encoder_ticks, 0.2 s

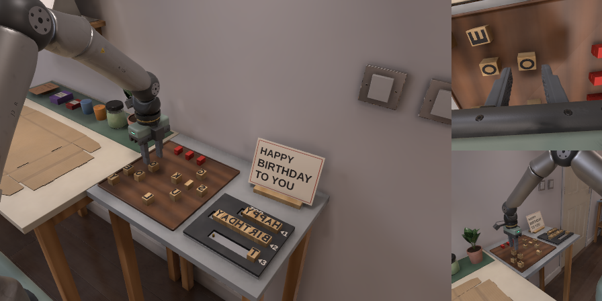R joints -29 43 -16 92 15 47 101, 581 174 56, 0 0 -100, 100 -7 0, 38. Torso joints 495. Base. Camera 15 -483 645, 68 48 -56, 58 -81 2
1720,2540,1869,3091,2215,2586,3199,38,495,0,0,2048

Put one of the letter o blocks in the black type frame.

1715,2551,1868,3083,2219,2584,3210,38,495,0,0,2048
